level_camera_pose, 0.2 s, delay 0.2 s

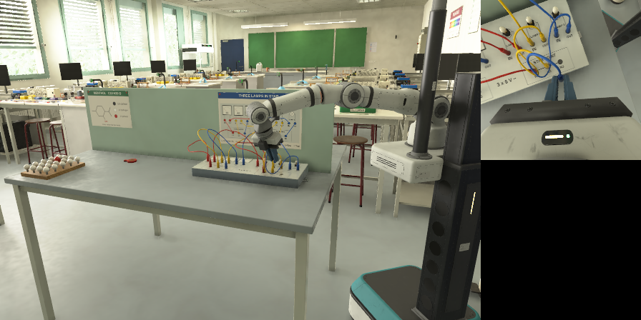R 127 396 1327, 31 89 33, 79 -4 -61, 11. Base. Camera 525, -1 29 96, 100 3 0
R532599582531589533579496439011 B500500500

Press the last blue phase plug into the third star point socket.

R539608590543577548575499434000
